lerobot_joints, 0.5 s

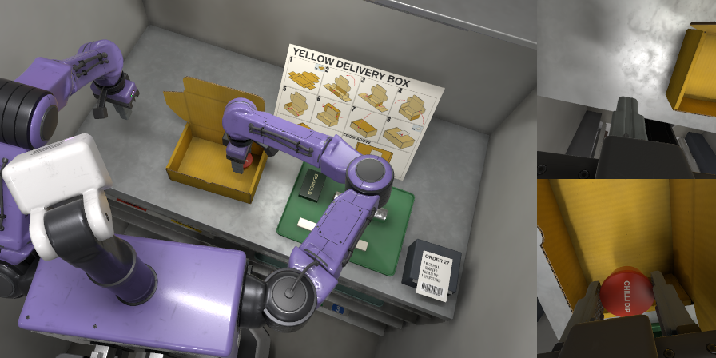R joints 89 34 79 100 -65 -94 15, 483 -95 100, 0 1 -100, 98 -18 0, 54. L joints 148 -11 -2 100 29 -56 -1, 520 212 208, 1 0 -100, -18 -98 0, 0. Torso joints 784. Base. Camera -74 -209 1186, 42 3 -91, 13 -99 3
{"right_j1.pos": 88.7, "right_j2.pos": 34.1, "right_j3.pos": 78.9, "right_j4.pos": 100.3, "right_j5.pos": -65.2, "right_j6.pos": -93.5, "right_j7.pos": 15.1, "right_grip.pos": 58, "left_j1.pos": 147.9, "left_j2.pos": -10.9, "left_j3.pos": -2.4, "left_j4.pos": 99.7, "left_j5.pos": 28.9, "left_j6.pos": -56.2, "left_j7.pos": -1.1, "left_grip.pos": 0, "t1.pos": 783.6, "forward.pos": 0.0, "left.pos": 0.0, "turn_left.pos": 0.0}

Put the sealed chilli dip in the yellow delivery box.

{"right_j1.pos": 81.0, "right_j2.pos": 31.5, "right_j3.pos": 76.6, "right_j4.pos": 95.1, "right_j5.pos": -74.5, "right_j6.pos": -86.6, "right_j7.pos": 11.2, "right_grip.pos": 52, "left_j1.pos": 147.9, "left_j2.pos": -10.9, "left_j3.pos": -2.4, "left_j4.pos": 99.8, "left_j5.pos": 28.9, "left_j6.pos": -56.0, "left_j7.pos": -1.2, "left_grip.pos": 0, "t1.pos": 784.4, "forward.pos": 0.0, "left.pos": 0.0, "turn_left.pos": 0.0}
